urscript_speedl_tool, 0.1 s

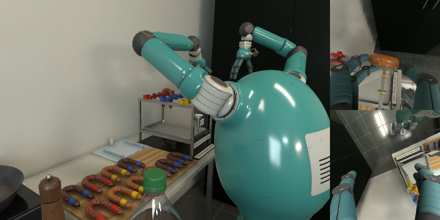R 417 102 1244, 0 100 0, -83 0 -55, 126, tips 0 -75 146, 12 74 147, -12 74 147. L 198 112 1263, 31 71 63, 87 5 -49, 53, tips 0 38 145, 12 -43 147, -12 -22 144. Base. Camera 504, 0 23 97, 100 -1 0

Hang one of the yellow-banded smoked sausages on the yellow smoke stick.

speedl(in_tool([0.000, 0.000, 0.000, 0.00, 0.00, 0.00]), a=5) # right
rq_move(0) # right
set_thumb([0.000, 0.000, 0.000]) # right
set_index([0.000, 0.000, 0.000]) # right
set_middle([0.000, 0.000, 0.000]) # right
speedl(in_tool([-0.006, 0.005, 0.009, 0.10, -0.62, -0.13]), a=5) # left
rq_move(177) # left
set_thumb([0.000, 0.000, 0.000]) # left
set_index([0.000, 0.000, 0.000]) # left
set_middle([0.000, 0.000, 0.000]) # left
set_base([0.000, 0.000, 0.00])
